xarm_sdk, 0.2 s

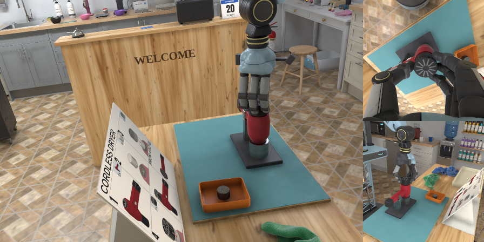R 696 -90 210, -2 0 -100, 40 92 -1, 51, tips 0 -33 175, 30 28 177, 0 42 178, -30 26 176. Camera 861 810 634, 8 -88 -46, -99 -3 -10
arm.set_servo_cartesian([696.3, -90.3, 209.5, -179.5, -0.9, 156.7])
arm.set_gripper_position(287)
arm.move_thumb(0.0, -33.0, 174.8)
arm.move_index(30.3, 28.3, 176.5)
arm.move_middle(0.0, 41.7, 178.0)
arm.move_ring(-30.3, 26.0, 176.1)

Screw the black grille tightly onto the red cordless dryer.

arm.set_servo_cartesian([695.9, -90.5, 209.9, -179.3, -0.3, 133.9])
arm.set_gripper_position(202)
arm.move_thumb(0.0, -12.8, 168.5)
arm.move_index(30.3, 19.8, 174.9)
arm.move_middle(0.0, 19.9, 174.0)
arm.move_ring(-30.3, 20.9, 174.9)
